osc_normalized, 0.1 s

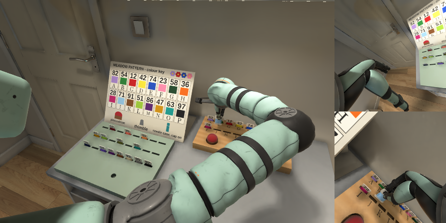R 558 -549 106, 0 1 -100, 82 -57 -1, 0, tips 12 34 104, 20 42 105, 4 43 105. L 447 123 344, 0 1 -100, -98 -19 0, 81, tips 13 10 103, 18 -89 104, 3 -90 105. Base. Camera -72 -242 639, 80 -12 -59, -18 -98 -5

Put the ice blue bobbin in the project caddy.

[0.002, -0.001, -0.001, 0.000, 0.000, 0.000, 0.99, 0.000, 0.000, 0.000, 0.000, 0.000, 0.000, 0.000, 0.000, 0.000, 0.000, 0.000, 0.000, 0.000, 0.000, 0.000, -1.00, 0.000, 0.000, 0.000, 0.000, 0.000, 0.000, 0.000, 0.000, 0.000, 0.000, 0.000, 0.000]
